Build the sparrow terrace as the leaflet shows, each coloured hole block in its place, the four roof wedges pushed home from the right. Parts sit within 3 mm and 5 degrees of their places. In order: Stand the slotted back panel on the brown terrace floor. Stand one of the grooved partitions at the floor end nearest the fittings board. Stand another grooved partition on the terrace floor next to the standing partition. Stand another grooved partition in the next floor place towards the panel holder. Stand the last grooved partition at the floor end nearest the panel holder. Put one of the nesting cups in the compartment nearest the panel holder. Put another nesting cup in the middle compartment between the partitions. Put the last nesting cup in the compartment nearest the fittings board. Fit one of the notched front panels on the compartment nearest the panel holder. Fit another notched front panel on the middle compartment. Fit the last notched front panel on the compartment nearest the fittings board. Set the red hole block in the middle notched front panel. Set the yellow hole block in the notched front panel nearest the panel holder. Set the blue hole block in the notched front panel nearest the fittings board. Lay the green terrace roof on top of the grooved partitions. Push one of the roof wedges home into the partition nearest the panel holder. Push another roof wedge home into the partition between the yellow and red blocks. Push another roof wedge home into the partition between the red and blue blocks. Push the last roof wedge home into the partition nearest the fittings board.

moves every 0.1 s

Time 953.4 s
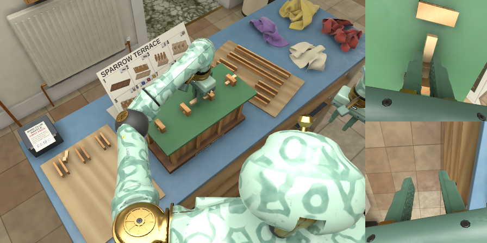C556 R620688371500600501426500567034e664653317 L510699405500600501438499578011e461663355

L497515496500501500500
L497508497
hold
hold
hold
L498500498501500500500
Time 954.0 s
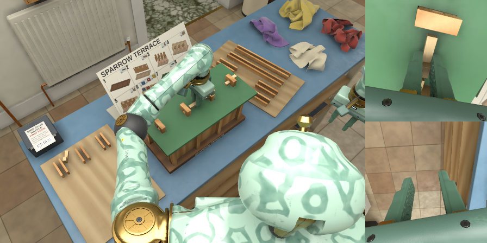C556 R620688371500600501426500567034e664653317 L509702405500600501438499578011e461666354

L497500497501500499500
L496500496
L496500496501500499500
L496500496
L496500496
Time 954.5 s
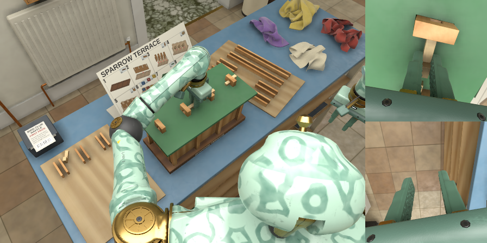C556 R620688371500600501426500567034e664653317 L507702403501600503438498578011e457667353

hold
hold
hold
L497499497
L494499494
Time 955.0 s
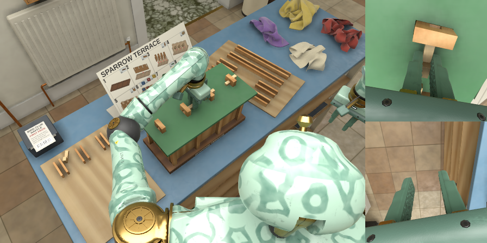C556 R620688371500600501426500567034e664653317 L506702402501600503438499578011e455668353

L492500493
L493500494500500500511
hold
L499499499
hold
hold
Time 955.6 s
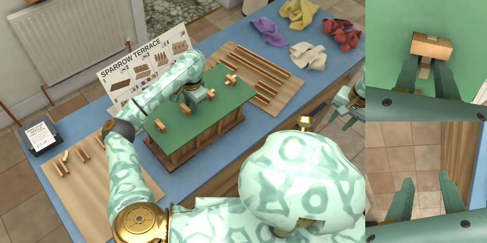C556 R620688371500600501426500567034e664653317 L504702400501600503438499578022e452668351

L503499502499500500500
L506499504
L506499504499501501500
L504499503
L502499502500500501500
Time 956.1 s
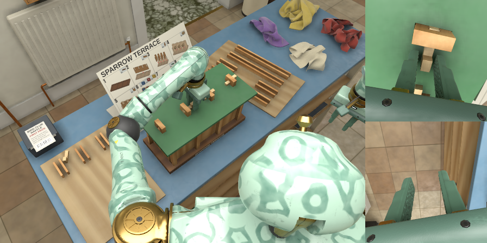C556 R620688371500600501426500567034e664653317 L506702402500600501439499579022e455667353

hold
hold
L500499499500500500478
hold
hold
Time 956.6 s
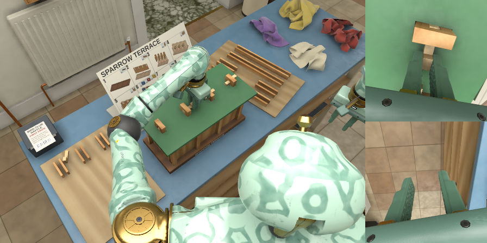C556 R620688371500600501426500567034e664653317 L506702402499600501438499579011e456666353

hold
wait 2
L496500497
L493500494
L492499493
L494499495
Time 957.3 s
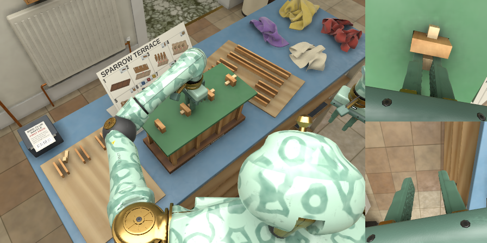C556 R620688371500600501426500567034e664653317 L503701400499600501438499579011e453667352

L497500497
hold
hold
hold
L500499500500500500515
hold
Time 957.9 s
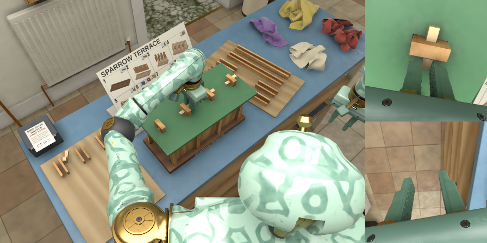C556 R620688371500600501426500567034e664653317 L503702400499600501438499579020e452667352

hold
hold
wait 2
L502490500
L502479501500500500504
L496470501500499500500
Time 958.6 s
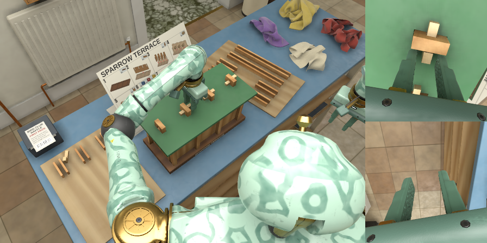C556 R620688371500600501426500567034e664653317 L504697400499600501438499579029e452663353

L486467499500497500500
L469477495500495500500
L454491490500493500500
L448498487500492500500
L447500486500492500500
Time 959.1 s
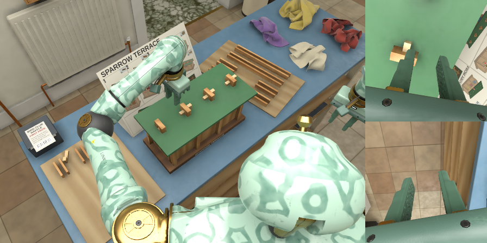C556 R620688371500600501426500567034e664653317 L486688397499600502431498572030e437656348

L448500486499492500500e464503475
L448500487499492500500
L449502487500492500500
L449505487500492500500
L449509487500492500500
